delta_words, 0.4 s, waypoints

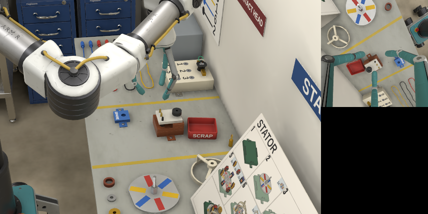R 20 811 1144, 0 100 0, -64 0 77, 59, tips 0 -34 200, 32 19 200, -32 19 200. Base. Camera 1018, 2 60 80, 100 -4 0

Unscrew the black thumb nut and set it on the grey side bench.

R right 36 down 32 away 58 ccw 8 close 23t500512498i486492498m514492498 B500500500
